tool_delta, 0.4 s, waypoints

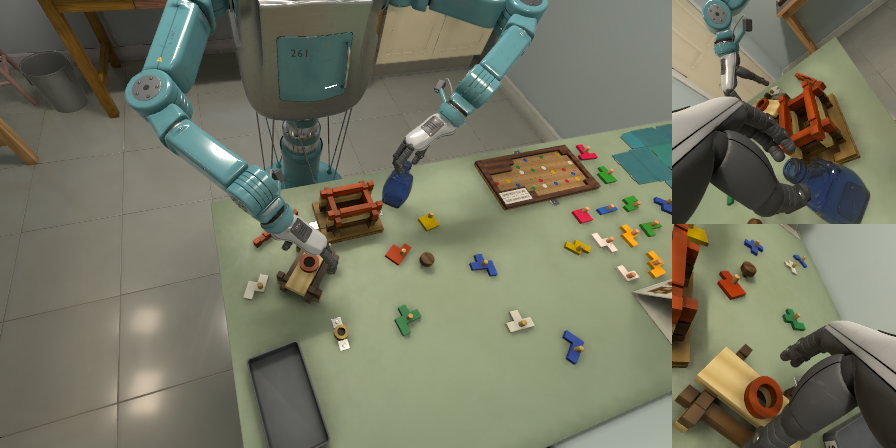R 2 665 321, 0 100 0, 91 0 -41, 96, tips 15 -10 124, 23 100 126, 7 104 126. L 237 598 555, -5 100 -4, 81 7 58, 37, tips 15 -21 124, 24 -73 125, 6 -73 125. Base. Camera 761, 8 85 52, 100 -10 0

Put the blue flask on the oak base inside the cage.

R500500500t500500500i500503499m500499500 L501501509500500500488t500494500i500507500m500507500 B500500500
